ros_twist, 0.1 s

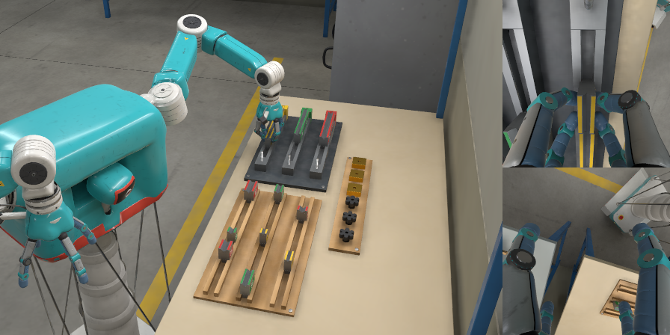R 375 -294 1145, 0 -1 -100, 0 100 -1, 126, tips 0 -73 123, 72 0 123, 0 72 123, -72 0 123. L 178 578 924, 2 0 -100, -32 -95 -1, 22, tips 0 18 122, 17 0 123, 0 -18 122, -18 0 122. Base. Camera 1140 -657 1871, -53 63 -56, 77 64 0

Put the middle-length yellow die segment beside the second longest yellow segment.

right_twist: {linear: {x: 0.000, y: 0.000, z: 0.000}, angular: {x: 0.00, y: 0.00, z: 0.00}}
right_gripper: {position: 0.126}
right_thumb: {thumb_x: 0.000, thumb_y: 0.000, thumb_z: 0.000}
right_index: {index_x: 0.000, index_y: 0.000, index_z: 0.000}
right_middle: {middle_x: 0.000, middle_y: 0.000, middle_z: 0.000}
right_ring: {ring_x: 0.000, ring_y: 0.000, ring_z: 0.000}
left_twist: {linear: {x: -0.005, y: 0.001, z: -0.003}, angular: {x: 0.00, y: 0.00, z: 0.00}}
left_gripper: {position: 0.007}
left_thumb: {thumb_x: 0.000, thumb_y: 0.248, thumb_z: 0.149}
left_index: {index_x: 0.360, index_y: 0.030, index_z: 0.300}
left_middle: {middle_x: 0.010, middle_y: -0.330, middle_z: 0.260}
left_ring: {ring_x: -0.340, ring_y: 0.030, ring_z: 0.270}
cmd_vel: {linear: {x: 0.000, y: 0.000}, angular: {z: 0.00}}
